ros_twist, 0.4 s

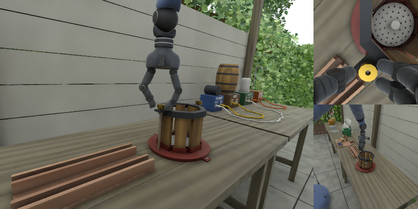R 551 -578 189, 0 0 -100, -99 -15 0, 31, tips 0 -27 176, 15 26 178, -15 26 178. Base. Camera 409 -43 297, 27 -94 -20, -96 -29 6

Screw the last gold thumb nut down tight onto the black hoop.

twist: {linear: {x: -0.007, y: 0.002, z: 0.001}, angular: {x: -0.01, y: 0.01, z: 1.82}}
gripper: {position: 0.030}
thumb: {thumb_x: 0.000, thumb_y: 0.000, thumb_z: 0.000}
index: {index_x: 0.000, index_y: 0.000, index_z: 0.000}
middle: {middle_x: 0.000, middle_y: 0.000, middle_z: 0.000}
cmd_vel: {linear: {x: 0.000, y: 0.000}, angular: {z: 0.000}}
